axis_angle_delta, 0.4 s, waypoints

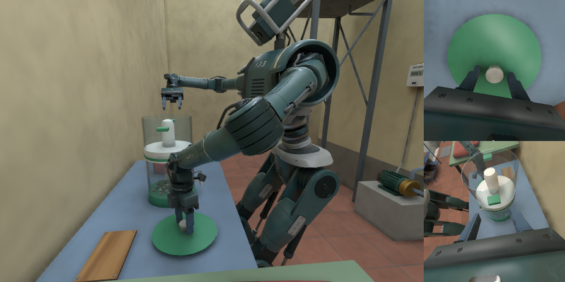R 450 -257 374, 3 77 -64, 100 -4 -1, 64. L 404 200 34, 0 0 -100, -47 88 0, 60. Base. Camera 384 774 441, -12 -96 -23, -99 13 -2

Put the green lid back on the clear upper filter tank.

right position: 0.0 0.0 0.0
left position: 0.0 0.0 -0.3; rotation: -0.12 -0.84 -0.52 0.1; gripper: 2.0
